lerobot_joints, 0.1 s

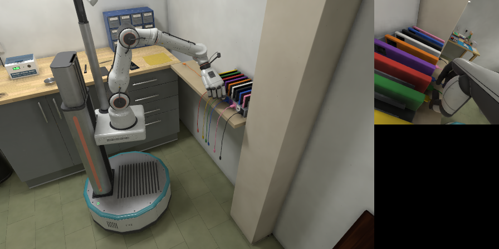R joints -9 11 104 -63 69 93, 651 -40 931, 20 4 -98, 22 -98 1, 9, tips 24 45 154, 25 89 157, 9 62 105, -14 57 94, -30 56 85. Torso joints 392. Base. Camera 241 -1273 1728, 13 78 -61, 98 -18 -1
{"j1.pos": -8.8, "j2.pos": 11.1, "j3.pos": 104.2, "j4.pos": -63.1, "j5.pos": 69.1, "j6.pos": 92.8, "grip.pos": 7, "thumb_x.pos": 24.1, "thumb_y.pos": 45.1, "thumb_z.pos": 154.2, "index_x.pos": 25.3, "index_y.pos": 89.1, "index_z.pos": 157.1, "middle_x.pos": 8.7, "middle_y.pos": 61.6, "middle_z.pos": 105.0, "ring_x.pos": -13.8, "ring_y.pos": 57.2, "ring_z.pos": 93.9, "little_x.pos": -30.4, "little_y.pos": 55.7, "little_z.pos": 84.5, "t1.pos": 391.6, "forward.pos": 0.0, "left.pos": 0.0, "turn_left.pos": 0.0}

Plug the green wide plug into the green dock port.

{"j1.pos": -8.8, "j2.pos": 11.4, "j3.pos": 104.1, "j4.pos": -63.0, "j5.pos": 70.1, "j6.pos": 91.7, "grip.pos": 7, "thumb_x.pos": 24.1, "thumb_y.pos": 45.3, "thumb_z.pos": 154.2, "index_x.pos": 25.7, "index_y.pos": 89.2, "index_z.pos": 156.9, "middle_x.pos": 8.8, "middle_y.pos": 61.6, "middle_z.pos": 105.0, "ring_x.pos": -13.9, "ring_y.pos": 57.3, "ring_z.pos": 94.1, "little_x.pos": -30.1, "little_y.pos": 55.9, "little_z.pos": 83.8, "t1.pos": 391.6, "forward.pos": 0.0, "left.pos": -0.2, "turn_left.pos": 0.0}
